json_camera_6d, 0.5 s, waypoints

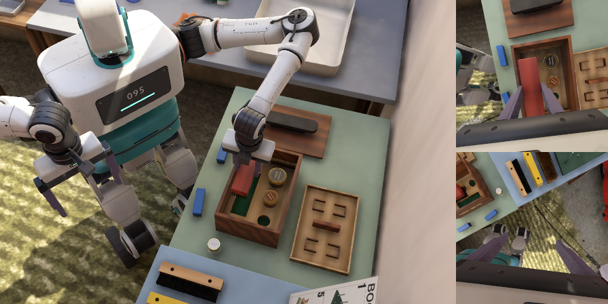R -316 97 984, 2 58 81, -80 50 -34, 128. L 56 49 1230, 2 45 89, 94 29 -17, 47. Base. Camera 1190, -2 -58 -81
{"right": {"position": [-0.316, 0.097, 0.984], "rotation": [0.604, 0.644, -0.470, -0.797, 0.499, -0.341], "gripper": 0.128}, "left": {"position": [0.056, 0.049, 1.230], "rotation": [0.330, -0.848, 0.414, 0.944, 0.286, -0.167], "gripper": 0.047}, "base": [0.000, 0.000, 0.000]}

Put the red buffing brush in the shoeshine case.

{"right": {"position": [-0.316, 0.097, 0.984], "rotation": [0.604, 0.644, -0.469, -0.797, 0.500, -0.340], "gripper": 0.128}, "left": {"position": [0.057, 0.081, 1.274], "rotation": [0.332, -0.841, 0.427, 0.943, 0.290, -0.162], "gripper": 0.037}, "base": [0.000, 0.000, 0.000]}
